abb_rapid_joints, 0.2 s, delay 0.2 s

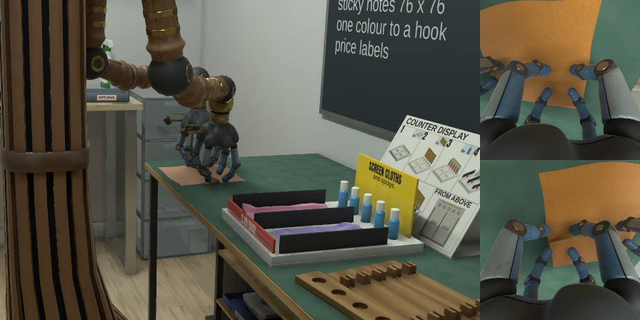R joints -18 9 -36 78 11 -77 7, 417 189 27, 0 18 -98, 71 70 12, 56, tips 0 -38 179, 38 0 179, 0 38 179, -38 0 179. L joints 6 -11 15 97 12 -90 -66, 417 350 27, 0 -17 -99, -71 69 -12, 57, tips 0 39 178, 38 0 179, 0 -38 179, -39 0 178. Torso joints 643. Base. Camera -237 -1751 548, 35 91 -23, 94 -35 4
T_ROB_R: MoveAbsJ [-18.4,8.7,-35.6,77.9,11.1,-76.8,7.2], vmax, fine, tool0;
T_ROB_R: g_MoveTo 56.3;
T_ROB_R: Set_thumb [0.0,-37.9,178.8];
T_ROB_R: Set_index [37.7,-0.2,178.9];
T_ROB_R: Set_middle [0.1,38.0,178.8];
T_ROB_R: Set_ring [-37.9,0.0,178.8];
T_ROB_L: MoveAbsJ [6.2,-10.9,15.1,96.9,11.9,-89.9,-66.4], vmax, fine, tool0;
T_ROB_L: g_MoveTo 57.2;
T_ROB_L: Set_thumb [0.0,38.6,178.4];
T_ROB_L: Set_index [37.9,0.1,178.6];
T_ROB_L: Set_middle [-0.1,-38.2,178.7];
T_ROB_L: Set_ring [-38.8,0.1,178.1];
Set_torso [642.7];
Set_base [0.0,0.0,0.0];

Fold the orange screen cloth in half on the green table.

T_ROB_R: MoveAbsJ [-18.8,9.1,-35.7,77.5,11.3,-76.6,7.5], vmax, fine, tool0;
T_ROB_R: g_MoveTo 56.8;
T_ROB_R: Set_thumb [0.0,-38.0,178.7];
T_ROB_R: Set_index [37.7,-0.2,178.6];
T_ROB_R: Set_middle [0.1,38.0,178.9];
T_ROB_R: Set_ring [-37.8,0.0,178.5];
T_ROB_L: MoveAbsJ [6.0,-11.1,14.7,97.1,11.9,-89.8,-65.8], vmax, fine, tool0;
T_ROB_L: g_MoveTo 56.8;
T_ROB_L: Set_thumb [0.0,37.9,178.5];
T_ROB_L: Set_index [38.0,0.1,178.6];
T_ROB_L: Set_middle [0.0,-38.3,178.7];
T_ROB_L: Set_ring [-39.4,0.1,178.2];
Set_base [0.0,-0.1,0.0];
